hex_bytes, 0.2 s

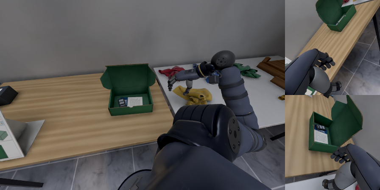R 186 374 394, -6 100 3, -91 -7 40, 60, tips 15 9 125, 21 85 125, 4 84 126, -13 85 121, -28 87 109. L -394 351 -16, 2 100 7, -30 7 -95, 45, tips 15 -17 124, 21 -77 126, 4 -77 125, -13 -78 122, -27 -80 109. Base. Head -49 46. Camera 1306, 0 72 70, 100 0 0

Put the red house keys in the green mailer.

74984B8B77F88139AF5EE800800800800800800800800800800800800800800800800800800800800800875800800800800800800800800800800800800800800800800800800800800
